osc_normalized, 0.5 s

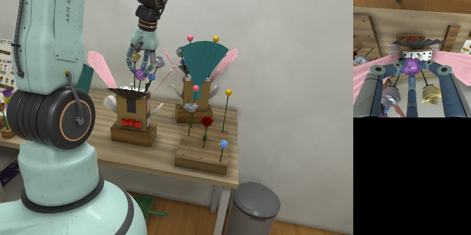R 355 -251 276, 20 9 -98, 83 51 21, 31, tips 0 -23 146, 20 12 147, -21 12 146. Base. Camera -524 -73 570, 83 -31 -47, -31 -95 7

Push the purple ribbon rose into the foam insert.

[0.004, 0.002, -0.017, -0.011, -0.013, 0.035, 0.59, 0.000, 0.000, 0.000, 0.000, 0.000, 0.000, 0.005, -0.004, 0.005, 0.000, 0.000, 0.000]
